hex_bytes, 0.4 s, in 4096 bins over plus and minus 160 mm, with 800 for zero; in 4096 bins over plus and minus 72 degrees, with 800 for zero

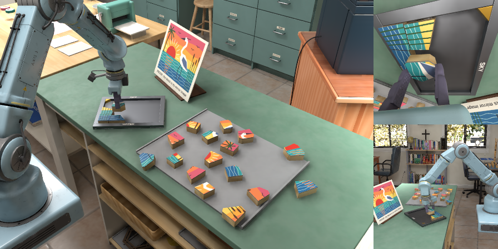R -261 688 1109, 1 100 -9, -8 9 99, 45. Base. Camera 754, 0 59 81, 100 1 0

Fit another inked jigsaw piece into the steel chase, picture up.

8168059197FF8088067C9800800800
